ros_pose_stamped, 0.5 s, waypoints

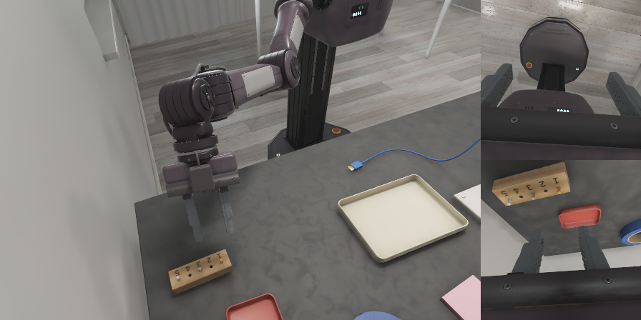R 590 -730 112, 55 -15 -82, 26 96 0, 40. L 307 -24 313, 0 0 -100, 0 -100 0, 110. Camera 857 -777 525, -66 27 -70, 44 89 -8
right_pose: {position: {x: 0.5896, y: -0.7304, z: 0.1124}, orientation: {x: 0.127, y: 0.946, z: -0.040, w: 0.297}}
right_gripper: {position: 0.0398}
left_pose: {position: {x: 0.3065, y: -0.0237, z: 0.3129}, orientation: {x: 1.000, y: 0.001, z: -0.001, w: 0.000}}
left_gripper: {position: 0.1100}

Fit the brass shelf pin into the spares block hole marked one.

finished: true
